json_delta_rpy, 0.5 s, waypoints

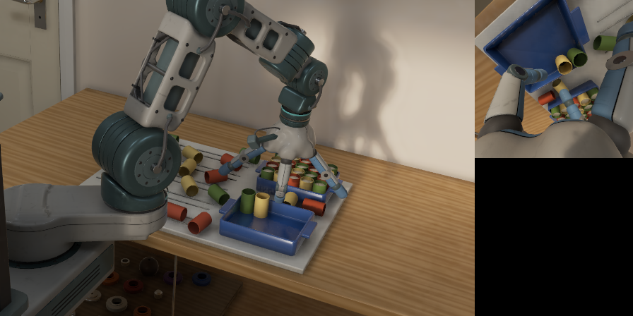R 478 -302 89, 7 6 -100, 97 22 9, 40, tips 0 -29 157, 124 0 138, 0 29 158, -124 0 138. Base. Camera -736 -620 764, 85 29 -44, 37 -93 9

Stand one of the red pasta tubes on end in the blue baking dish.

{"arm": {"position": {"x": 18.0, "y": -22.1, "z": 1.6}, "rotation": {"roll": 0.7, "pitch": 9.5, "yaw": -32.0}, "thumb": {"thumb_x": 0.0, "thumb_y": -0.1, "thumb_z": 0.0}, "index": {"index_x": -0.5, "index_y": 0.0, "index_z": 0.4}, "middle": {"middle_x": 0.0, "middle_y": -0.2, "middle_z": -0.1}, "ring": {"ring_x": 0.4, "ring_y": 0.0, "ring_z": 0.0}}}
